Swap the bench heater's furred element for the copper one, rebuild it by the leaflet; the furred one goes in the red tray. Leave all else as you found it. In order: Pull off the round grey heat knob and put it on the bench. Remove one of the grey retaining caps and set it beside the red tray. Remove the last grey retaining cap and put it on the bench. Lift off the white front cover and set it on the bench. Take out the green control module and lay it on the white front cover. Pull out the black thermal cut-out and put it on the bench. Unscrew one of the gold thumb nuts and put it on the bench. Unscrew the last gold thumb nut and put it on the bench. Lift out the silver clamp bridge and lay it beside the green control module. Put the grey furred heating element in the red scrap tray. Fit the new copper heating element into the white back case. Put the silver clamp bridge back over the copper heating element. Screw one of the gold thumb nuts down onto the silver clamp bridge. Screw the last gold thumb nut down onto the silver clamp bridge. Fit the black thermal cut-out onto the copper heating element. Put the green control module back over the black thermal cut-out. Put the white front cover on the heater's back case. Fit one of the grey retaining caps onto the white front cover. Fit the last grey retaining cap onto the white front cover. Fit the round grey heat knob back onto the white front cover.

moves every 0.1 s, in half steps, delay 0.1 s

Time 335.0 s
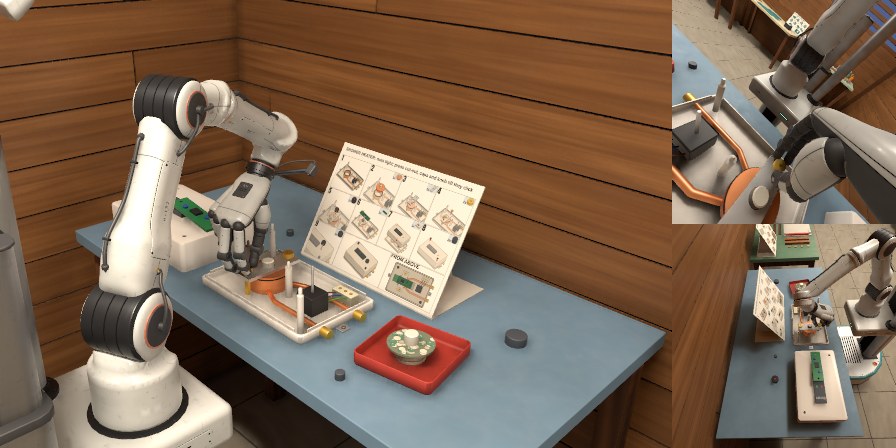C524 R454675594500600500465500406021t520545676i535586678m509588678r486561580l469560572e430573536

R500496497500392500500i499509500m500507500r500496505l501498505
R498496499498390499500r500497509l502496506
R498496499500388497500i499502500m500502500r500499506l501498507
R500498497501392498500t501500501i500499500r500500504
R498498496500392500500r500500503l500500504
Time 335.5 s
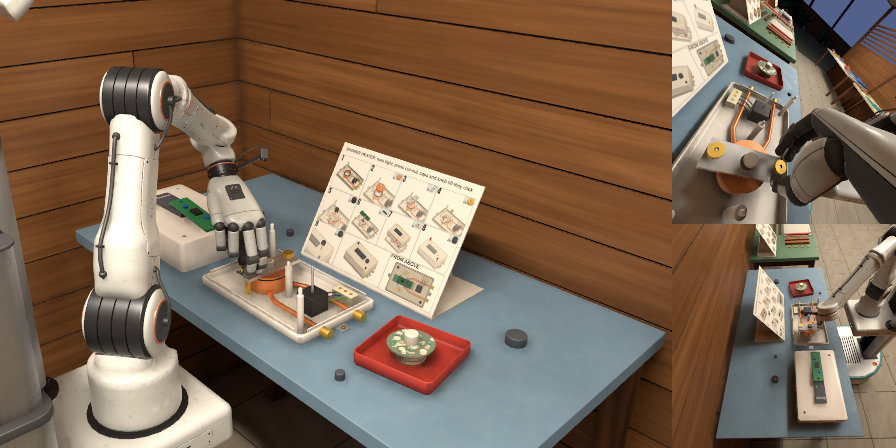C524 R454675594499600500562500421033t520540676i534594678m509594678r486558588l469556580e419567523

R498498496500390500500r500499504
R500498497503392500500r500500503l500500503
R500500497503394500500r500500503l501500502
R497500498503396500500
R497500498503402500500t500503500i500498500m500498500
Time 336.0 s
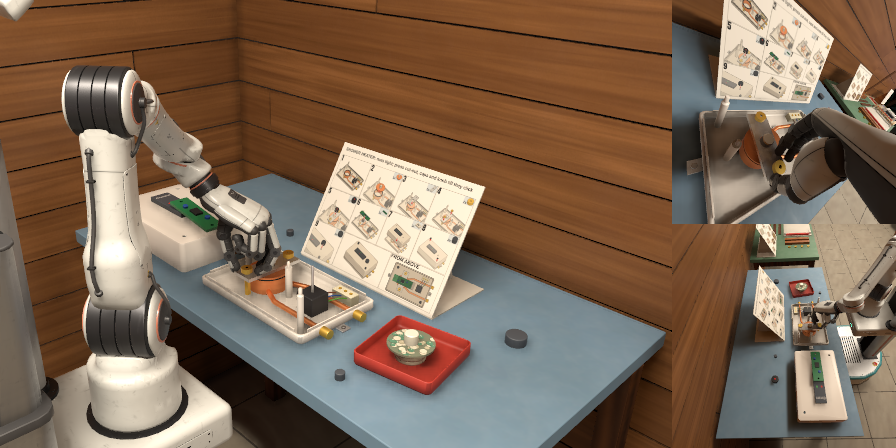C524 R454675594499600499599501512032t521540677i534593678m509594678r486557593l470556584e416562494

R498500496503414500500t500506500i500496500m500495500
R501500496504432501500i500496500
R500500497504442501500t500505500i500495500m500495500
R500498497504450501500t500500499i500495500m500495500
R501496498504472501500i500495500m500495500
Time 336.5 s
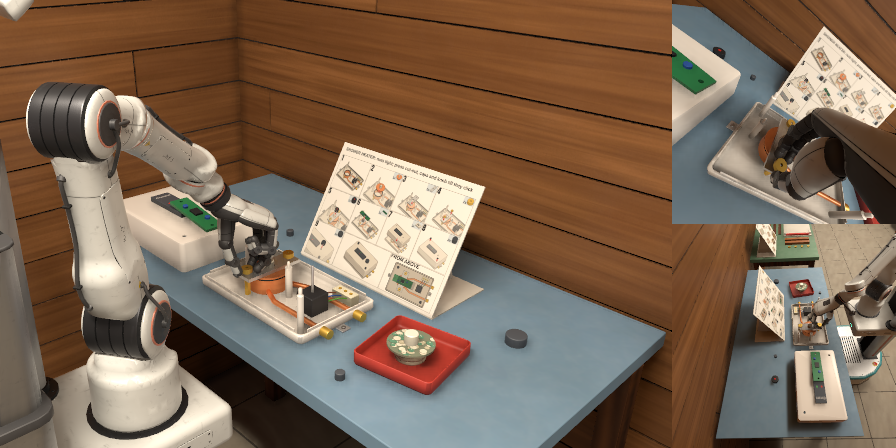C524 R453676593500600499571501570020t521546677i534587678m509587678r486557593l470556584e411565478

R503496500503492500500t500499500i500495500m500495500
Ri499499500m500499500
R501500498502508501500t501507498i499497498m500497498r500500499l500500499
R500500497500528500500t501514496i498495498m500495497r500500496l500500496
R501500498500548500500i499494498m500494497l501500496
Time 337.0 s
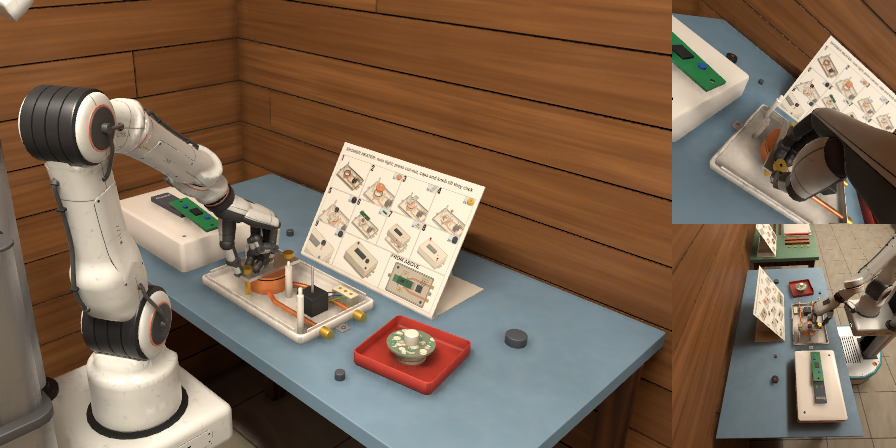C524 R453676593499600500575501566016t522547676i534585678m509584678r486557592l470556583e412564478

R502498501500556500500t500510497r500500496l501501496
R502498501498566499500t501512497i499493498r500500496l501501496
R502498501497582498500t501514496i498492497m500493497r500500496
R502498501498594499500m500494497r500501496l500501497
R503496500497602500500t501516495m500493497r500501496l500501497
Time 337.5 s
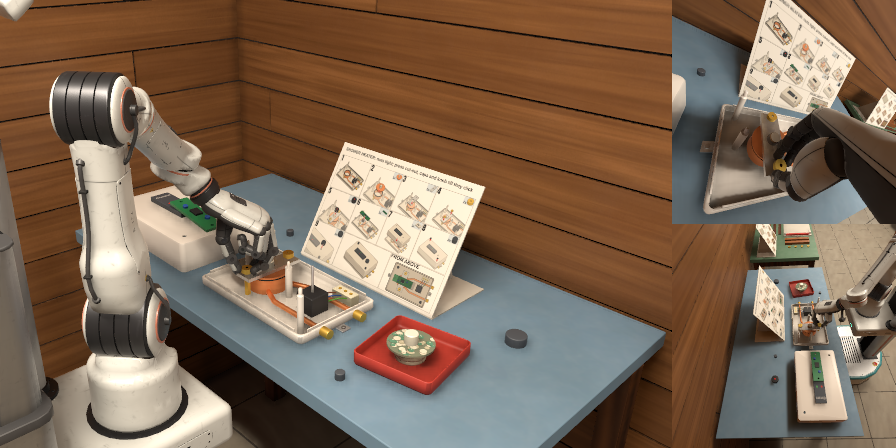C524 R453676593500600501600500501015t521547676i533583677m509583677r486557585l470557577e416562496

R503496500497606500500r499501496l500501497
R503496502497610500500
R504496501496610502500r499501497l500501498
R504496501496608502500
R503496500499608502500
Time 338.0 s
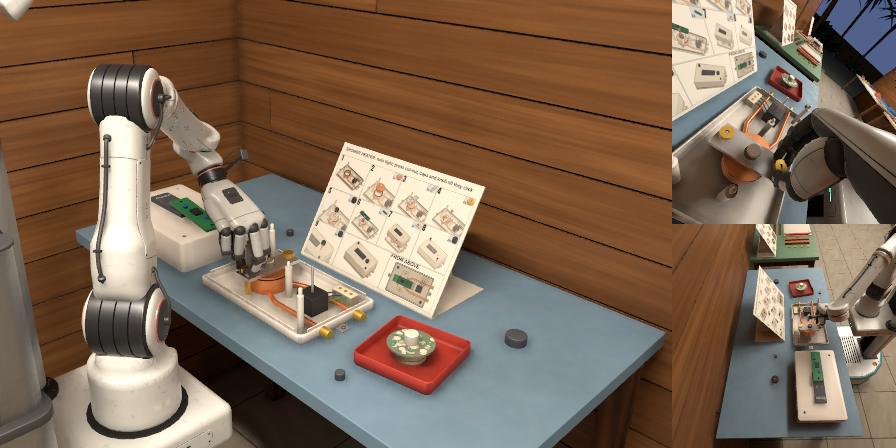C524 R453676594501600500552500414015t520547676i533583677m509583677r486558580l469559573e420568526

R503496500499606502500i499493498r500502499l500501499
R503496500499608502500
R504496501500608503500
R503494500502606501500t502510498i499495499m500495498
R503494500502610501500t500502500i500499500m500498500r500499500
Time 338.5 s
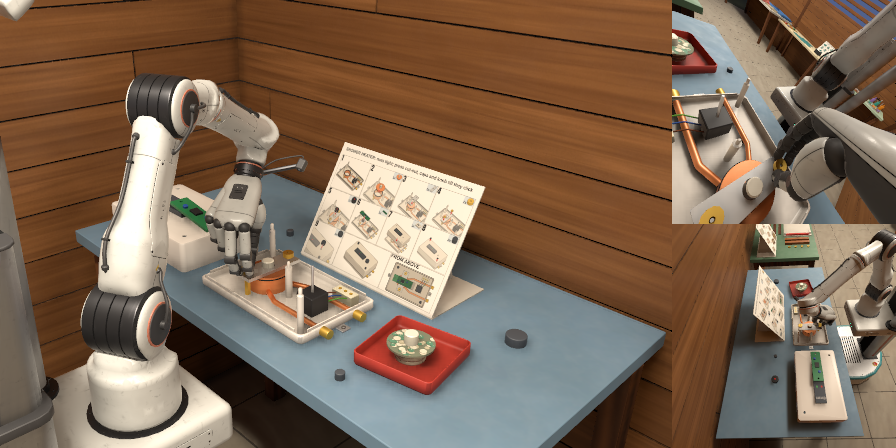C524 R454676594501600499454499411015t520548676i534584678m509584678r486560580l469560572e431574536

R503494500503582502500t500499500i500500499m500500499
R503494500505498504500t500498499i499501499m500501499
R501494498505424504500t500497500i499501499m500501499
R500494500503396502500t500497500i500502500m500501500
R500494500502388501500t500495500i500506500m500506500r500499503l501498503
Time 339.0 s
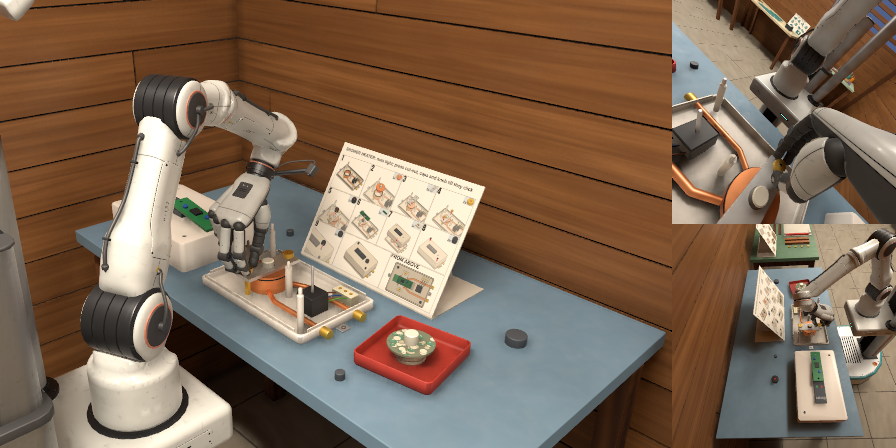C524 R454675594499600500466500406022t520544676i533587677m509588678r486559580l469560572e430573536

R501496498500390500500t501496501i500506501m500507500r500499505l500498504
R498498499500390497500r500499505l501497508
R498498499501388498500m500502500r500499509l500499505
R498498496500392500500m500499500
R498498496500390500500r500500506l501500502
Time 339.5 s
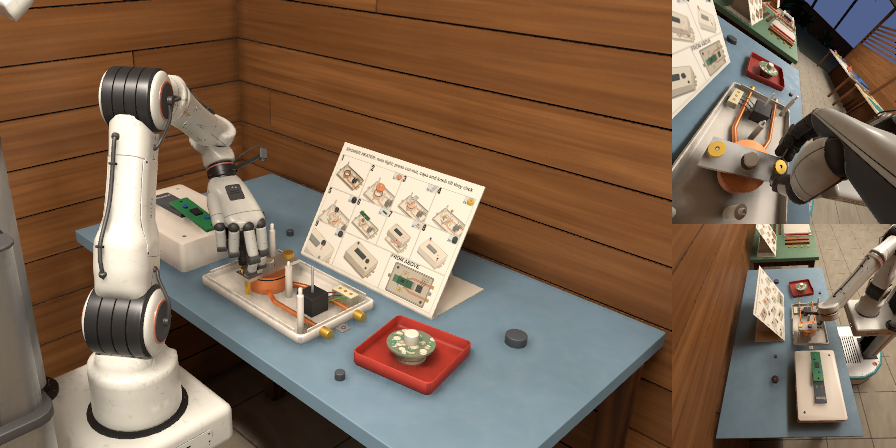C524 R454675594499600500563501423032t521540677i533593678m509594678r486557590l469557580e419567523

R497498498500390500500r500500503l501500502
R498498496501390498500r500500502l501500502
R500500497503390500500l500500502
R498500496502396501500r500500501
R498502496502404501500t500504500i500496500m500497500l501499503
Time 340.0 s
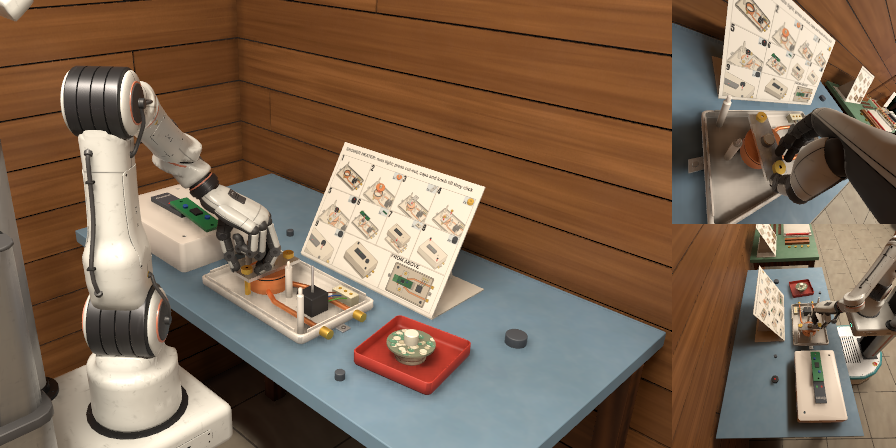C524 R454675594499600498599501515031t521540677i533593678m509593678r486557593l469557583e416563493

R498500496504418501500t500506500i500494500m500495500l501499502
R500500497504432501500i500494500m500495500
R500500497504440501500t500505500i500494500m500495500
R501498498503452500500t500500499i500494500m500495500
R502498497503476500500i500499500m500495500
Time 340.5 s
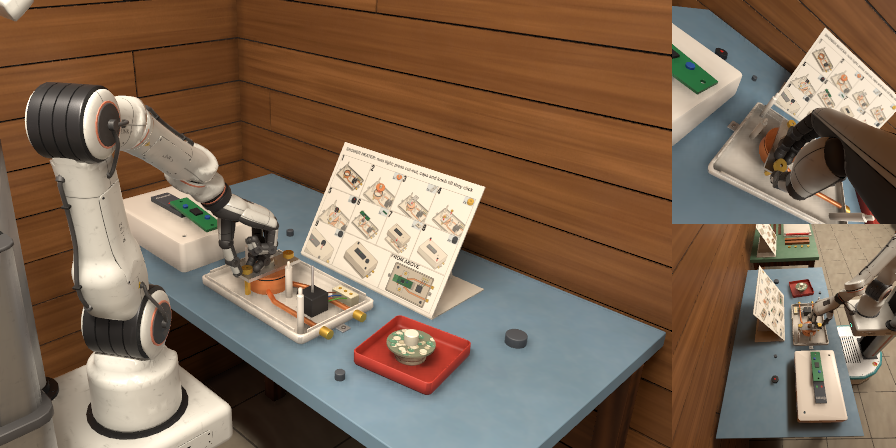C524 R453676593500600498571501571019t521545677i534585679m509586678r486557594l470556585e411564478

R501498498503494500500m500495500
Rt500507499i499495498m500498499r500500499l500500499
R501498498502500501500t501513497i499491497m499496497r500500496l500500497
Rt501514497m499495497l501500496
Rr500500496l501501496
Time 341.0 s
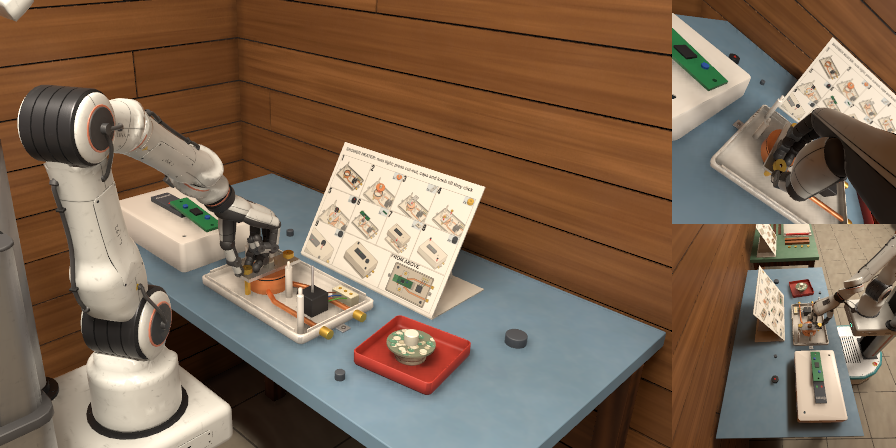C524 R453676593500600500569500573016t521547676i534583678m509584677r486557591l470556582e410565477

R501500498500508500500r500500496l501501496
R501500498500532500500r500500496
R501500498500550500500t501513497i498492498m500495498r500501496l500501497
R502498501498556499500t501514496m500494498r500501496l500501497
R502500501498566499500t502516495i498490497m500493497r499501496l500501497
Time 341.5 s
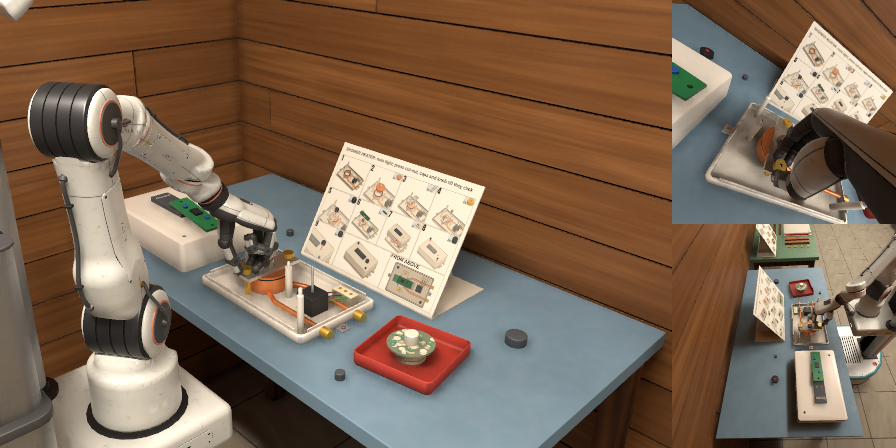C524 R453676593499600500588500547015t521547677i534583678m509584678r487557585l470558577e414564482

R503500500498582499500t502517495r499501496l500501497
R503498500496594499500l500501497
R502498501496604499500r500502498
R502498501497606500500
R504498501497608500500m500495498r500502499
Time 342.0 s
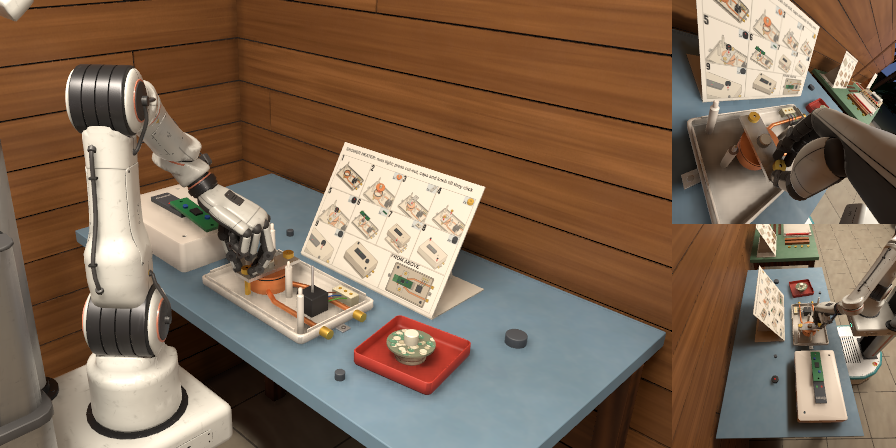C524 R453676593501600501591500459015t521547677i534582678m509583677r486559581l469559573e417564510

R504498501496608502500
R504498501498610503500t502518494r499502499
R504498501499606502500
R503498500499608502500
R503498500500606503500
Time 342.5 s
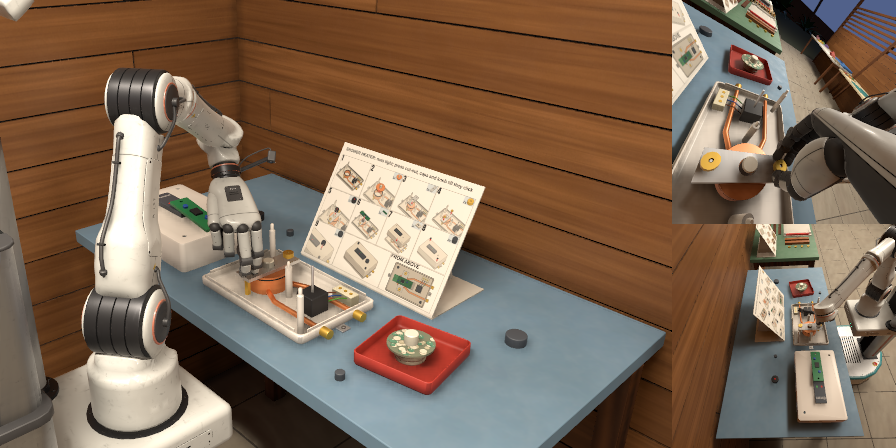C524 R454676594501600500512500401014t520548676i534582678m509584678r485561580l469559573e424571533

R503496500500610503500
R503496500502608501500t502510497i499495498m500495498
R503496500503608502500t500501500i500499500m500499500
R503496500503572502500t500499500i499500500m500501500
R503494500503490502500t500498500i499501500
